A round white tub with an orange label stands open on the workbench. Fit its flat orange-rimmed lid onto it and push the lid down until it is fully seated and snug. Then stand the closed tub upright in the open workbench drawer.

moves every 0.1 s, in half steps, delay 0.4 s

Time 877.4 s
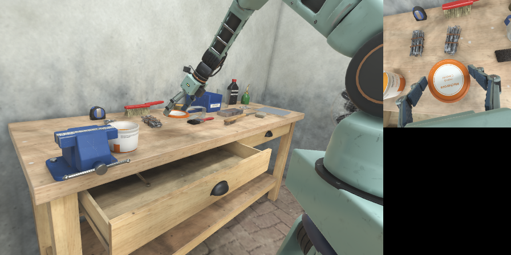C516 R488546473452583529552500586117e545443383

R430478420500474500500
R427486420500476500500
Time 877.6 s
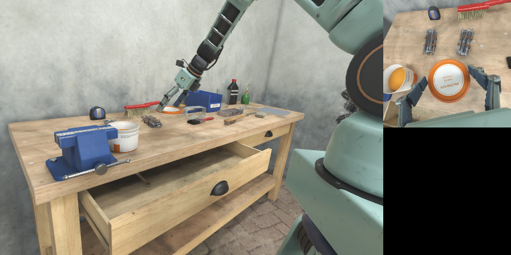C516 R479540462449583522539500592117e543437377

R427494420499480501500
R429500421499486501500
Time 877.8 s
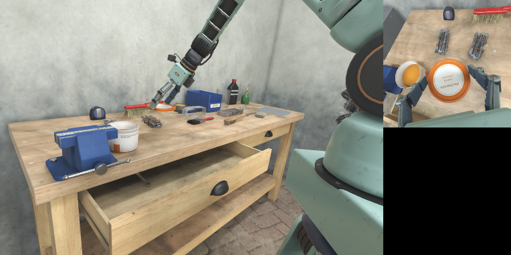C516 R473537456447583518532500595117e543436376

R433506425500492500500
R445512436
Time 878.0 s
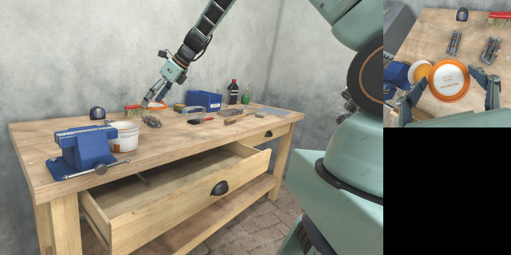C516 R465535447446583513522499597117e541434373

R461520456
R479524475
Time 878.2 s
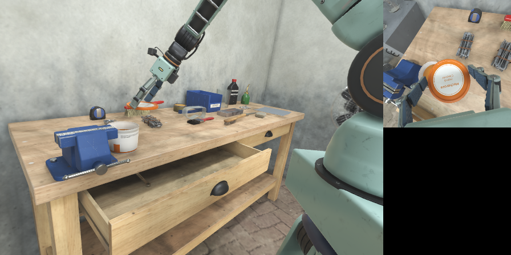C516 R457534439444583509516500599117e539432370

R491516489
hold
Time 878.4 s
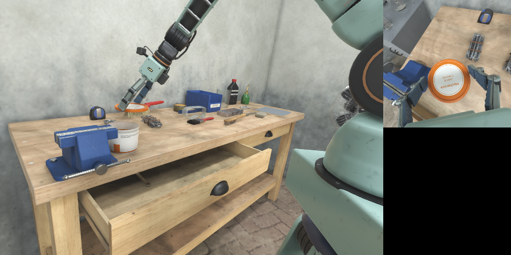C516 R449536429445583508514500599117e535431366

hold
hold
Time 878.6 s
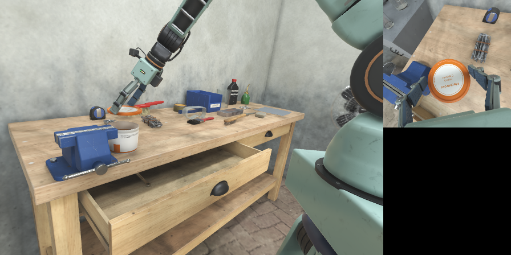C516 R446539426445583508514500599117e533432366

hold
hold
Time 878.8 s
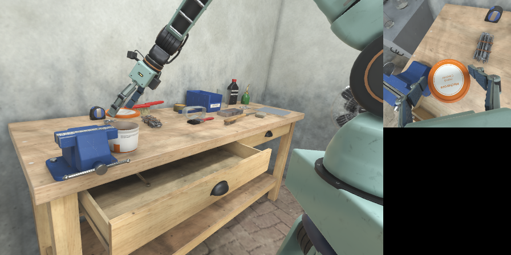C516 R446539426444583508514500599117e533432366

hold
R501518499
R501536499
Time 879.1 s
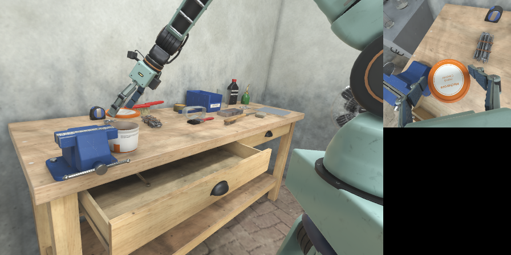C516 R446539426444583508514500599117e533432366

R501544499
R501540499
R500532497
R500522500
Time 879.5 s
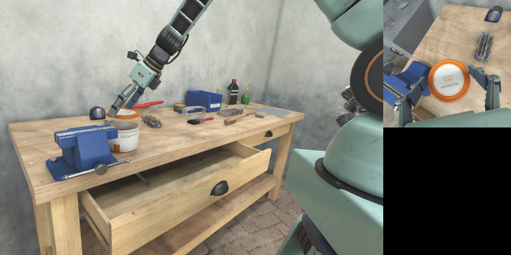C516 R446542425445583508514500599117e533434368

R500514500
R500508500500500500513
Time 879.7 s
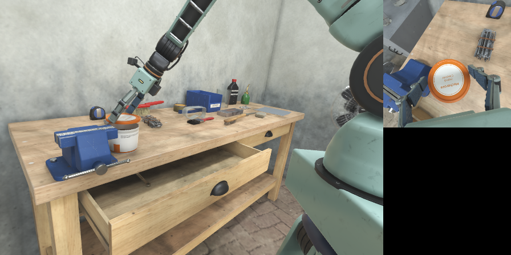C516 R446545425444583508514500599117e533435369

hold
hold
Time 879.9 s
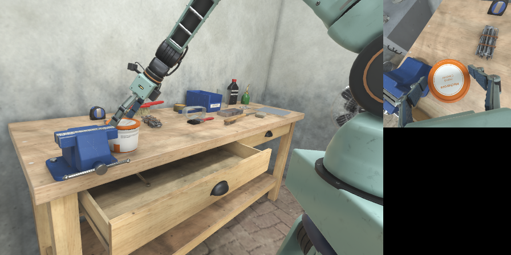C516 R446549425444583508514500599117e532436371

hold
R500494500
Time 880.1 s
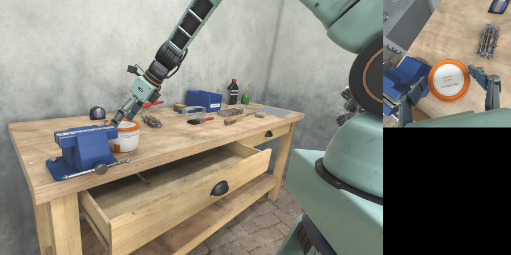C516 R446551425444583508514500599117e532437371

R503476500
R507460498
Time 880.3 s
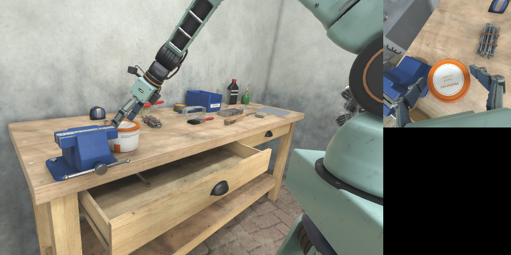C516 R446551425444583508514500599130e532438372

R507470498
hold
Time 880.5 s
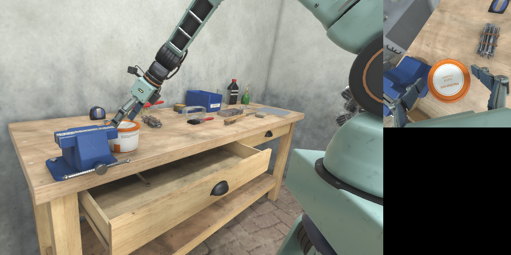C516 R446551425444583508514500599130e532437372

hold
R500502500500500500460
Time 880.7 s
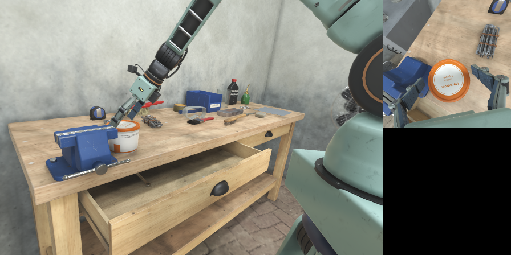C516 R447549425444583508514500599130e533436371

R500500500500500500460
R500500500500500500460
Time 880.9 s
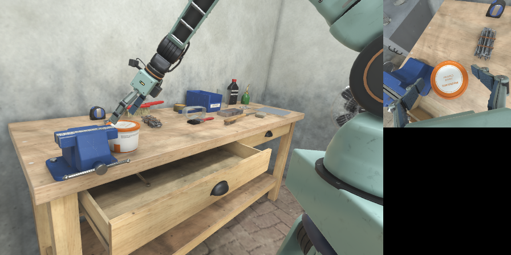C516 R447545425444583508514500599130e534434369

R500500500500500500460
R500500500500500500460
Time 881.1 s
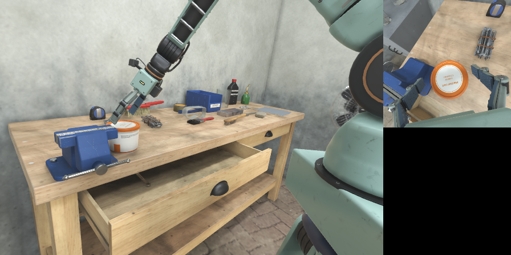C516 R447545425444583508514500599130e534434369

R500500500500500500473
hold
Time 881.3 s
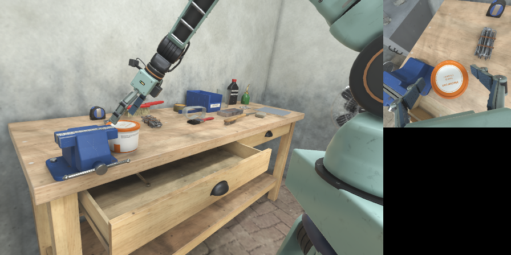C516 R447545425444583508514500599123e534434369

hold
R500502500
